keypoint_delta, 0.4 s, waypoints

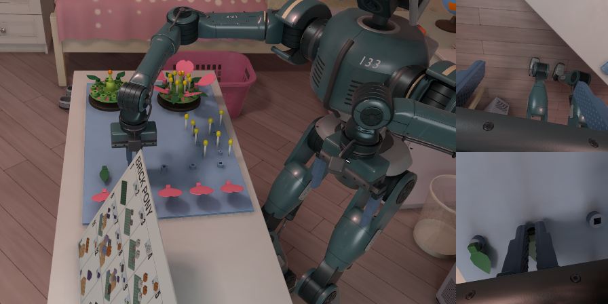R -165 824 985, -1 100 6, 98 0 21, 10. L 271 600 656, 0 100 0, -64 0 77, 110. Base. Camera 858, 6 61 79, 99 -10 0

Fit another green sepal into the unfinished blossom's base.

R496476509510501503490501498 B500500500
